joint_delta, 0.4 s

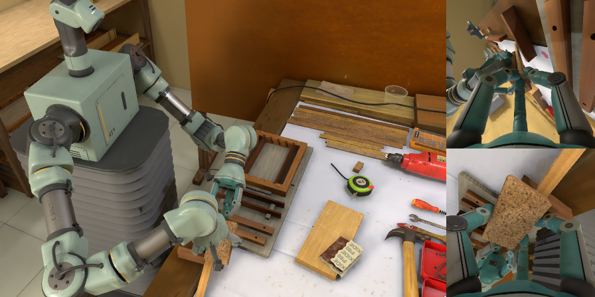R joints 65 54 -55 106 -119 108 13, 476 -229 83, 1 41 -91, -100 0 -1, 56, tips 0 -53 146, 20 19 143, -20 19 143. L joints 43 3 -37 98 -138 92 122, 475 -160 93, 0 -88 -48, 0 48 -88, 2, tips 0 13 147, 6 -5 144, -5 -4 145. Torso joints 263. Base. Camera 668 -801 911, -21 73 -65, 96 27 -1

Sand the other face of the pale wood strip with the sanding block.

R464542524595512483556485t500522497i493488496m506489497 L501499499501500500501499t500483491i486510490m515511489 B500500500
